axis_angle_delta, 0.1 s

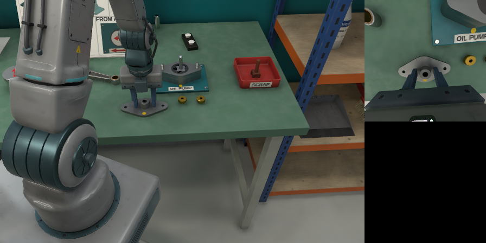R 420 46 24, 0 0 -100, 45 -90 0, 42. Base. Camera -134 -303 625, 64 26 -73, 38 -92 0

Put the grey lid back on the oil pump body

position: 0.0 0.0 0.1; rotation: 0.91 -0.40 0.00 0.6; gripper: 0.2
base: 0.0 0.0 0.0
